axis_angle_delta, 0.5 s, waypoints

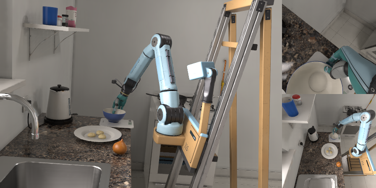R 550 -412 67, 25 59 -77, 29 -80 -53, 0, tips 16 41 123, 18 54 124, 6 53 125, -12 47 120, -27 51 109. Camera 487 1487 600, -6 -98 -20, -99 4 9

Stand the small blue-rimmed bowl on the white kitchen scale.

position: -0.1 -0.1 -1.4; rotation: 0.98 0.17 -0.06 0.4; thumb: 0.2 3.0 -1.6; index: 0.2 -1.8 -0.8; middle: -0.1 -1.2 -0.7; ring: 0.0 -0.2 -0.1; little: 0.0 0.1 0.0
